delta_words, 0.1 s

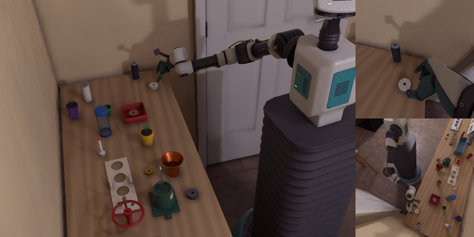R -160 1186 1763, -46 89 -6, -13 0 99, 35, tips 15 12 124, 15 81 126, 6 44 74, -10 40 66, -21 39 60. Base. Camera 2097, -3 64 77, 100 5 0

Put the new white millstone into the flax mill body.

R left 8 down 16 near 2 open 3t500498500i500502500m500500500r500500499l500500500 B500500500
